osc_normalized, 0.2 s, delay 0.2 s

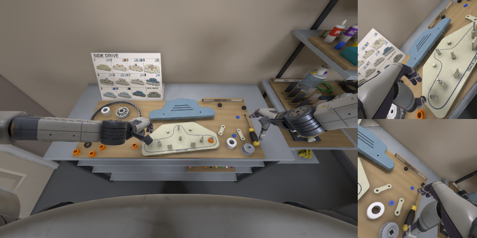R 448 -360 162, 0 0 -100, 100 0 0, 96, tips 15 -12 123, 21 106 124, 4 106 125, -13 107 122, -28 104 102. L 420 151 130, 0 0 -100, -95 32 0, 36, tips 15 -21 124, 24 -72 126, 6 -72 126, -9 -40 66, -21 -39 59. Base. Head 0 54. Camera 123 0 675, 58 0 -81, 0 -100 0

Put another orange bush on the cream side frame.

[0.000, 0.000, 0.000, 0.000, 0.000, 0.000, -1.00, 0.000, 0.000, 0.000, 0.000, 0.000, 0.000, 0.000, 0.000, 0.000, 0.000, 0.000, 0.000, 0.000, 0.000, 0.000, -0.010, 0.159, -0.153, -0.002, 0.004, 0.019, 0.26, 0.000, 0.000, 0.000, 0.000, 0.000, 0.000, 0.000, 0.000, 0.000, 0.000, 0.000, 0.000, 0.000, 0.000, 0.000, 0.000, 0.000, 0.000, 0.000, 0.000]
